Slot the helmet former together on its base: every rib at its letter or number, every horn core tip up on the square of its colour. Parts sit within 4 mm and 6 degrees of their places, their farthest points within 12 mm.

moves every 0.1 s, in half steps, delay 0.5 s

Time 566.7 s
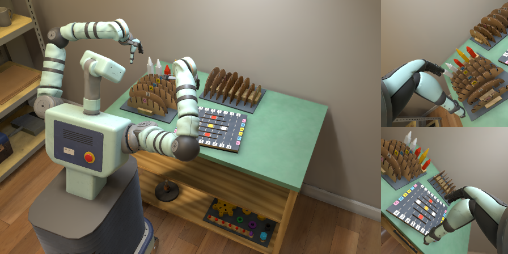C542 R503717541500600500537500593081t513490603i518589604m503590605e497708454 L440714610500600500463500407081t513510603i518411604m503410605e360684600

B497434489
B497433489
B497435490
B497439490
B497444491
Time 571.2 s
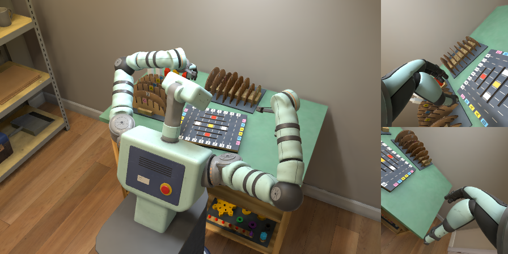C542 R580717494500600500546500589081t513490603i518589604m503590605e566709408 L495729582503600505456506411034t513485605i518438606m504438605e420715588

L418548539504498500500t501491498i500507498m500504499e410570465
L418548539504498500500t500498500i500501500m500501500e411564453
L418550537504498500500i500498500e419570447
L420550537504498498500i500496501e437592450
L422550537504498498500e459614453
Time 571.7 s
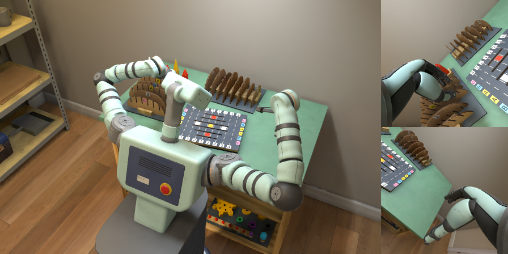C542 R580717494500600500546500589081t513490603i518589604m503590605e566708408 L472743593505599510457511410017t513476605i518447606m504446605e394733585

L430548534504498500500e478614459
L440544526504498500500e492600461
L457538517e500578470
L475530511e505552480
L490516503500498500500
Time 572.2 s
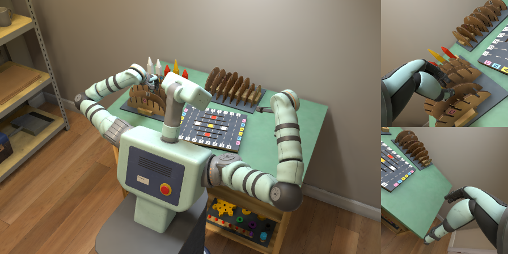C542 R579717494500600500546500589081t513490603i518589604m503590605e566709408 L451757604507599514458516411014t513474605i518447605m504447605e375757572

hold
hold
hold
hold
hold
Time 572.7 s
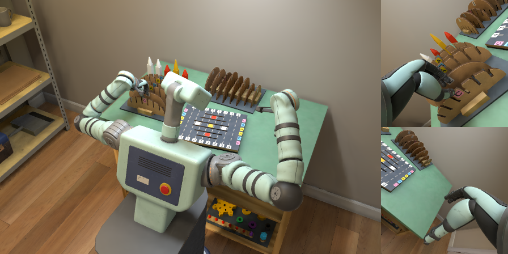C542 R579717494500600500546500589081t513490603i518589604m503590605e566708408 L441766609508598516459518411015t513474605i518447606m504447605e374775564

L500494498
hold
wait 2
L498514496
L498528496
L498532498
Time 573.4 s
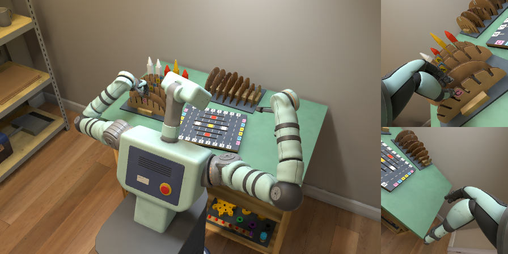C542 R579717494500600500546500589081t513490603i518589604m503590605e566708408 L441766609507598516459518411015t513474605i518447606m504447605e374774564

L498530498e513538489
L500518498e510526495
Le506508500
hold
hold
hold
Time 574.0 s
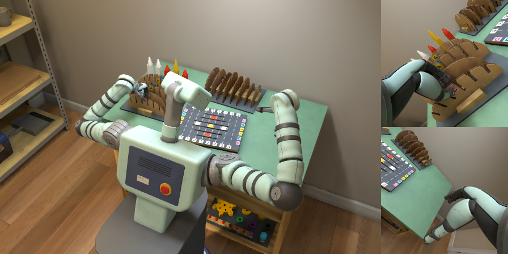C542 R579717494500600500546500589081t513490603i518589604m503590605e566708408 L441771609508598516459518411015t513474605i518447606m504447605e374780562

hold
Lt500490499i500508498m500505500
hold
Lt501490498i500508498m500505500
Lt501491498i500507498
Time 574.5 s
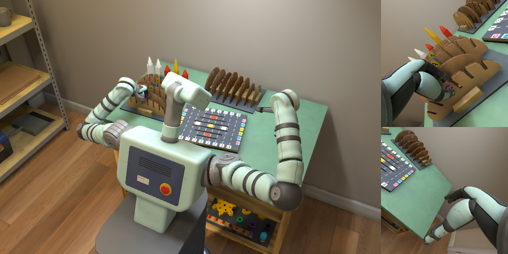C542 R579717494500600500546500589081t513490603i518589604m503590605e566709408 L441774609507598516459518411015t513474605i518447606m504447605e375783561

Lt502487496i500508498m500503500
Lt502485495i499508497m500504499
Lt502484494i499509496m500505498
Lt502483493m500506497
Lt502482492i499509496m500507496
Lm500508496
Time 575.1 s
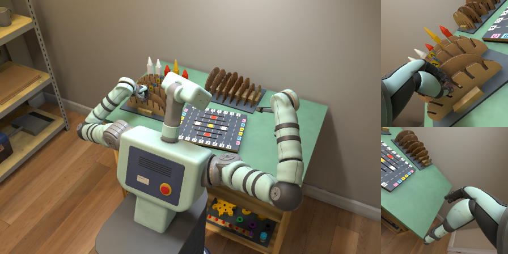C542 R579717494500600500546500589081t513490603i518589604m503590605e566709408 L441774609507598516459518411002t513467604i518453605m504452606e375783561

hold
hold
L498482498
L498466498
L500456498
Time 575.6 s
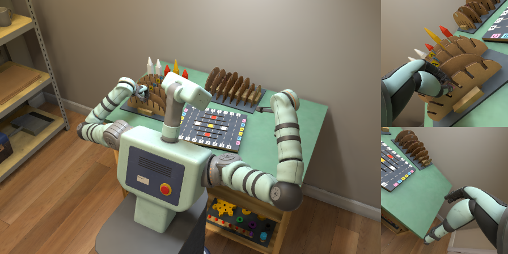C542 R579717494500600500546500589081t513490603i518589604m503590605e566709408 L441774609507598516459517411001t513466604i518452605m503452606e375783561

L500454498e495458520
L498458498e499464516
L500466498
L500480498
L498490498
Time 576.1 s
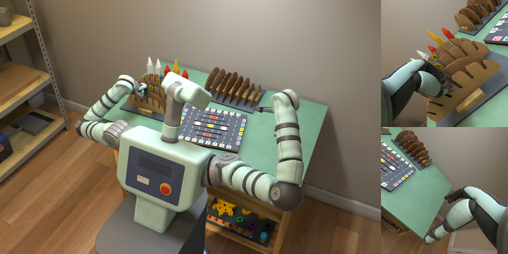C542 R579717494500600500546500589081t513490603i518589604m503590605e566709408 L441770609507598516459517411001t513465604i518452605m502452606e374779562

hold
hold
hold
R498488494e500490500 L498486496e483466491
R496474492502500500500e494472494 L498472496502500500500e463424476
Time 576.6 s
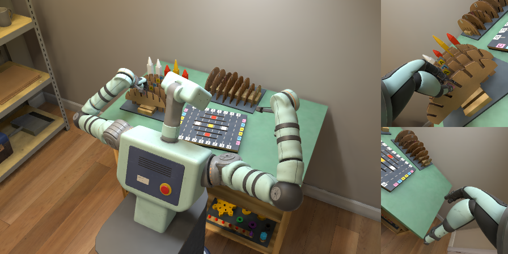C542 R579717494500600500546500589081t513490603i518589604m503590605e566708408 L441762609507598516459517411000t513465604i518452605m502453605e373770566

R496460492e491448487 L498458494e462400468
R496452492502500498500e489430487 L496448494e470392468
R498444494e487422491 L498442496e474388472
R500444498e490426495 L500444498e481394477
R500454502e496434496 L500452500e487412479
R500460500e498440494 L500458500e489422481
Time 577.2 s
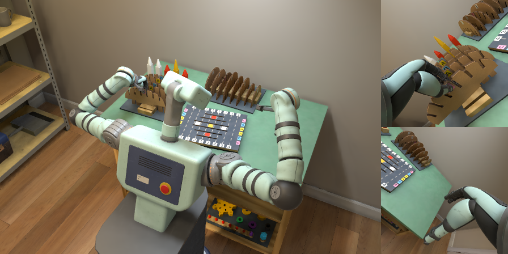C542 R579714493500600501546500589081t513490603i518589604m503590605e565706407 L441759609507598516459518411000t513465604i518452605m502453605e368761563

R500458498e498442494 L500458498e491424483
R500458498e500444496 L498456496502500498500e493426484
R500460498e500444496 L498456498e495426486
R500460498e502444496 L500460498500500500500e497428490
R500460500500500500500e502444498 L500460498e498430492
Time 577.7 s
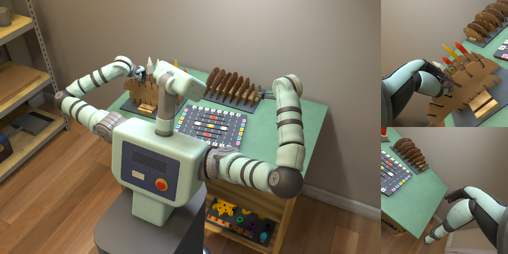C542 R579700492500600501546499589081t513490603i518589604m503590605e561687404 L440745608507598517459518411000t513465604i518452605m502453605e362732556

R502460500e502446500 L500460500e500436492
R502462500500500500500e502448498 L500462500e500446494
R500464500e502446500 L500462500500500500500e502452496
R500470500500500500500e502448498 L500468500e502460498
R500480502e502458500 L500480498498500500500e502470500
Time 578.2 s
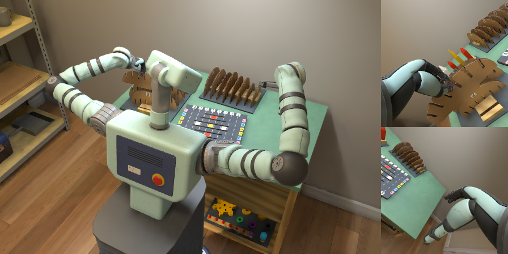C542 R579689492501600501546499589081t513490603i518589604m503590605e561671402 L441734608508598517459519411000t513465604i518452605m502453605e360711552

R502492502500500500500e502478502 L500494498e502484500
Le500496500
hold
R498494498500500500500
hold
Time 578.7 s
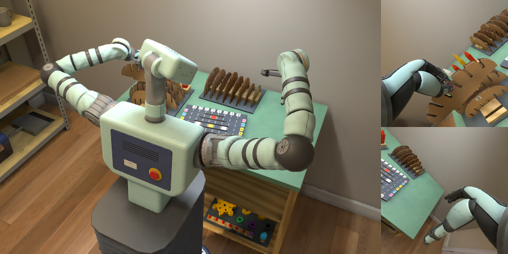C542 R579680493500600500546500589081t513490603i518589604m503590605e561656401 L441724609507598517459518411000t513465604i518452605m502453605e360696550

L502494494
L517494487498500502500
L537498478496500502500
L560514466494500502500
L575528456492498504500
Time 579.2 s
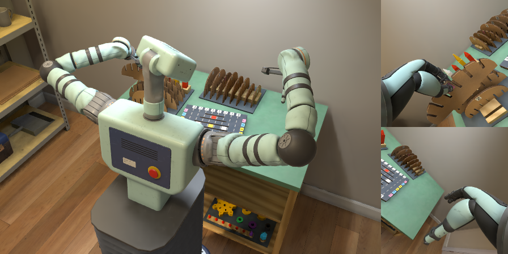C542 R579679494500600500546500589081t513490603i518589604m503590605e561653402 L441724609507598516459517410000t513465604i518452605m502453605e360694550

L581534453492498504500
L583538451492498502500
L581538451490498501500
L581538451490500503500
L581540451492500504500
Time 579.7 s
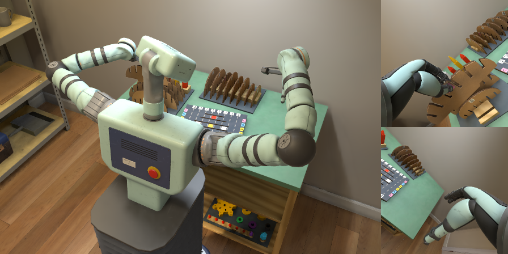C542 R579679494500600500546500589081t513490603i518589604m503590605e561653402 L451727603506599512459513410000t513465604i518452605m502453605e369701560

L581540451492498502500
L581540453490498501500
L579540453490498501500e593534514
L579540453490498501500e594534508
L579540453490500501500e592528502
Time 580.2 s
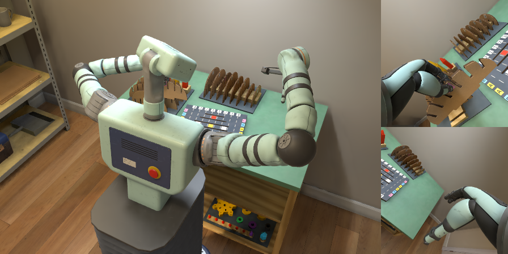C542 R579679494500600500546500589081t513490603i518589604m503590605e561653402 L471738591503600504460505408000t513465604i518452605m502453605e387710570

L579540453492500502500e591526493
L577540453492498502500e589528485
L573540456492498502500
L564540462492500502500
L546536473494500500500
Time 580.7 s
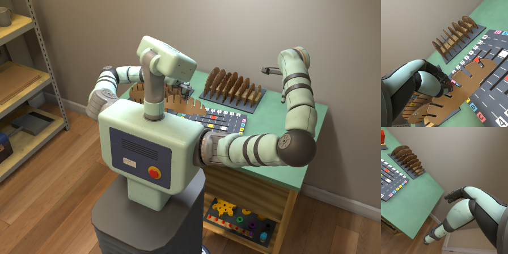C542 R580679494500600500546500589081t513490603i518589604m503590605e561654402 L496751577499600494462494408000t513465604i518452605m502453605e418719576

L525532483496498498500
L508528492
R496496498 L500520498
L498508500
hold
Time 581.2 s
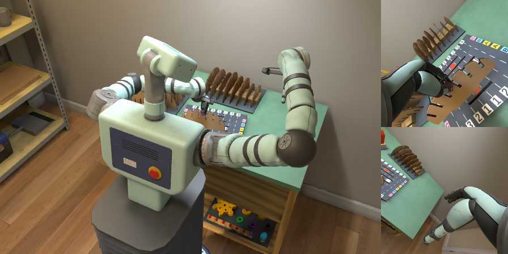C542 R580679494500600500546500589081t513490603i518589604m503590605e561654402 L515762566497599487463487408000t513465604i518452605m502453605e436725572

hold
hold
hold
hold
L494496500
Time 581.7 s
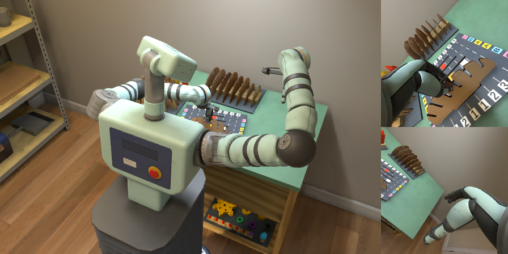C542 R580679493500600500546500589081t513490603i518589604m503590605e561654401 L519769564497599485464485408000t513465604i518452605m502453605e439729569

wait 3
L498504498500502500500
L498510498498504498500
L500506502
L500502508
hold
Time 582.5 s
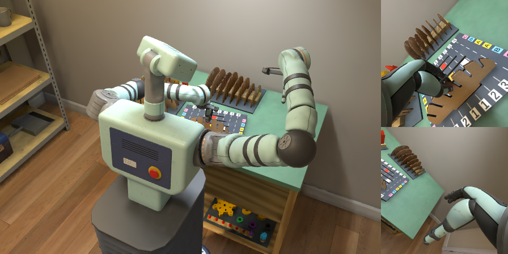C542 R580679493500600500546500589081t513490603i518589604m503590605e561654401 L518769564498599485464486408000t513465604i518452605m502453605e439729569

hold
hold
L497496486516500499500
L496496472532500498500
L496498466538502496500
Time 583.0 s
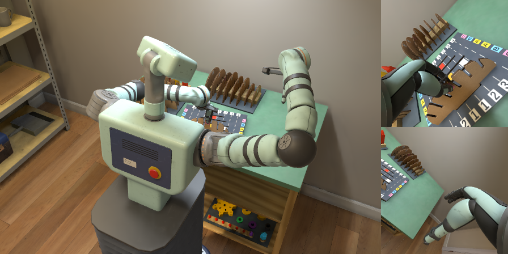C542 R580679493500600500546500589081t513490603i518589604m503590605e561654401 L519771565498599485462485409000t513465604i518452605m502453605e438731569

L496498468534502496500
L499500478520500497500
L503504490
L496510496500500496500
L492516498496500492500
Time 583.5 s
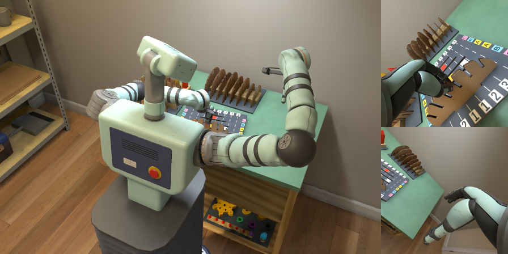C542 R580679493500600500546500589081t513490603i518589604m503590605e561654401 L518771562499600500462500407000t514465604i518452605m502453605e441732567

L490514499496500494500
L488514501498500496500t503483493m502500500
Lt502484493
L494508504m501501500
Lt501485493i499508497m500503499
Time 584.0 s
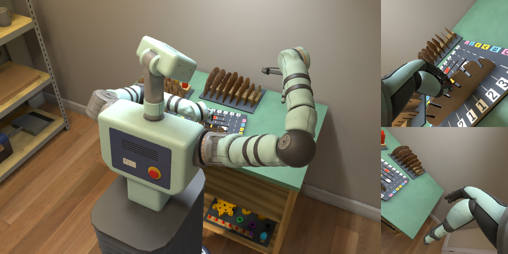C542 R580679493500600500546500589081t513490603i518589604m503590605e561654402 L518772558503599513462513408000t513465604i518452605m502453605e441734566

Lt500485493i499509497m500503499
Lt500489495i500507498m501502499
L498500502t500497499i500503499m500501500
L498496504t500501500i500501500m499500500
L498496504t500502500i500499500m500499500
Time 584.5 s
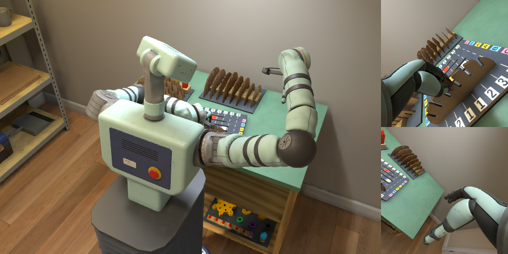C542 R580679493500600500546500589081t513490603i518589604m503590605e561654402 L517774558507599512462514408001t514464604i518450605m504451606e439735566

L498496502t500502500i500498500m500498500
Lt500502500i500498500m500497500
Lt500503500i500496500m500496500
Lt500503500i500498500
Lt500505500i500500499
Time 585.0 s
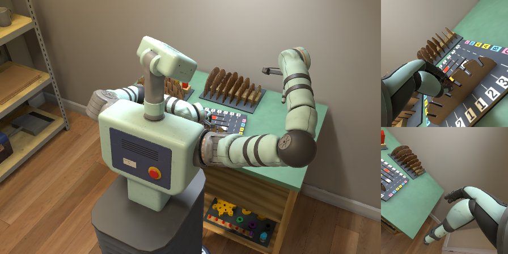C542 R580679494500600500546500589081t513490603i518589604m503590605e561654402 L517774559506599512462513408003t514466604i518449605m504450606e439734567

L498486500t499505501i500502500m500500499
L498462500
L494448506m500501499
L485448519t499502500
L471458542
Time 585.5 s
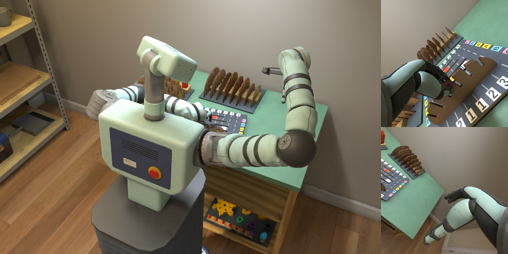C542 R580679493500600500546500589081t513490603i518589604m503590605e561654401 L517774559506599512462513408011t514469604i518446605m504446606e439734567

L456468567
L445476583498502500500i500499500
L443484589
L442490591
L442492591500500502500e425472508
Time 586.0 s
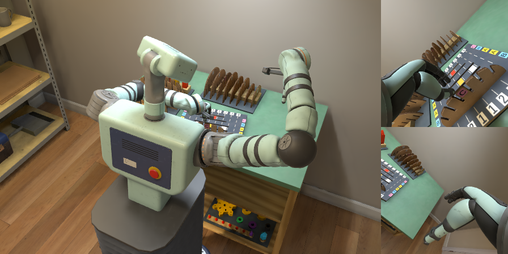C542 R580679493500600500546500589081t513490603i518589604m503590605e561654401 L515763562506599512462513408014t513474605i518447605m504446605e438731569

L440492591e430470504
L443490589
L443490589502502500500
L440490591
L443492589500502500500
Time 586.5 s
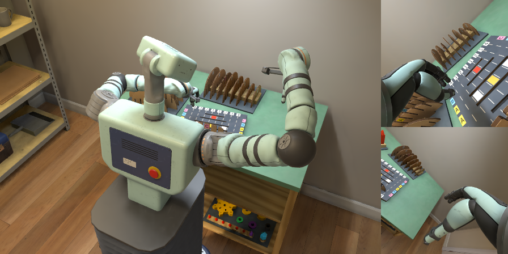C542 R580679494500600500546500589081t513490603i518589604m503590605e561654401 L499759588506599510461512409015t513475604i518447605m504446605e414722575

L442490591
L443490589
R498498498 L443492589500500502500
L443492589
L443492589
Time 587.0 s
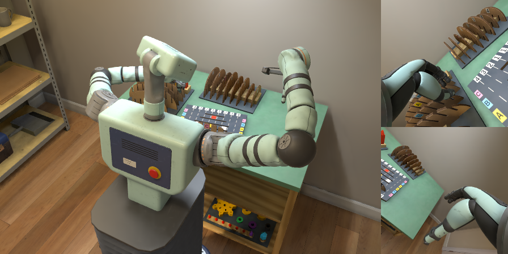C542 R580679494500600500546500589081t513490603i518589604m503590605e561654401 L486757611505599510460512409015t513475604i518447605m504447605e401717574

L447498583502502500500
L454506573
L465514556
L478522533
L491518513
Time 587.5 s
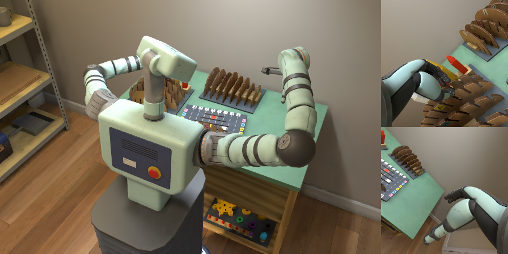C542 R580679494500600500546500589081t513490603i518589604m503590605e561654401 L470756636504599509459510409015t513475604i518447605m504447605e394713573

L498506502
hold
hold
hold
hold
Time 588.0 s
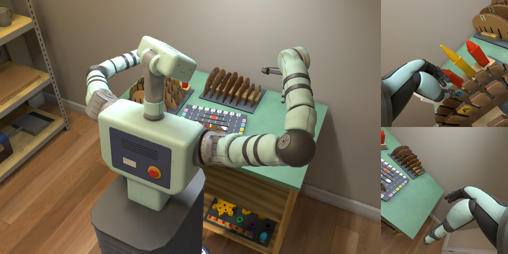C542 R579679494500600500546500589081t513490603i518589604m503590605e561654401 L460760652504599509459510410015t513475604i518447605m504447605e397714573

hold
L502498496
hold
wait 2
L498512498
L496526498
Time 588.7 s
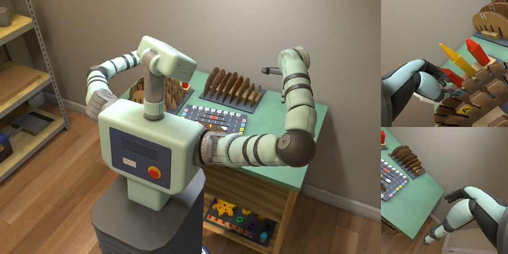C542 R580679494500600500546500589081t513490603i518589604m503590605e561654401 L461760652504599510459511410015t513475604i518447605m504447605e397715573

L496532498
L498528498
L498514498
hold
hold
L500496498
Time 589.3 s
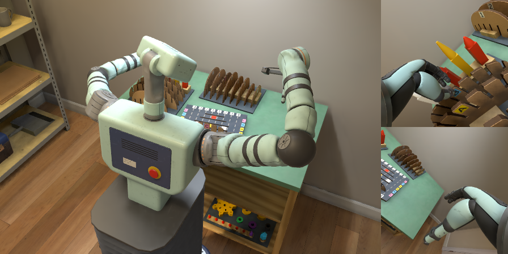C542 R580679494500600500546500589081t513490603i518589604m503590605e561654401 L461765652504599510459511410015t513475604i518447605m504447605e398718573

Lt500494500i500504500m500505500
Lt500491499i500507498
Lt500490499i500507498m500505500
Lt501492499i499508498
Lt501491498
Lt502486496m499501500
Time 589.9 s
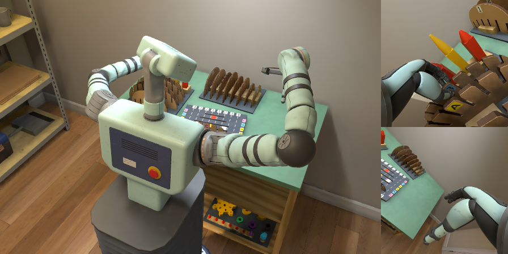C542 R580679494500600500546500589081t513490603i518589604m503590605e561654401 L461768652504599510459511410014t513474604i518447605m504447605e398719573

Lt502484494i499509497m499502500
Lt502483493m499503499
Lm500505498
Lt503484492m500506497
hold
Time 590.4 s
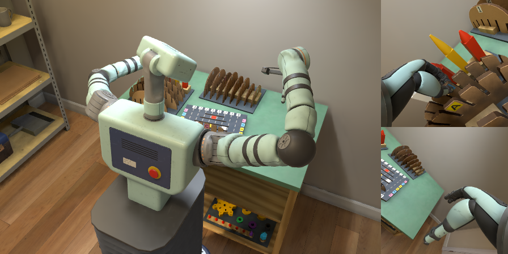C542 R580679494500600500546500589081t513490603i518589604m503590605e561654401 L461768652504599510459511410002t513467604i518452605m504451606e398719573

hold
L498482498e500486504
L498468498
L500456498
L500452496
L500456498
L498464498
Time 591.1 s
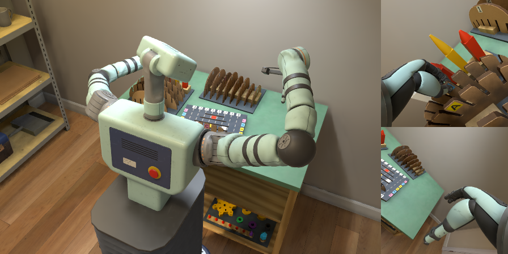C542 R580679494500600500546500589081t513490603i518589604m503590605e561654401 L461767652504599510459511410001t513465604i517452605m502451606e398718573

L498478498
hold
hold
hold
L500468498
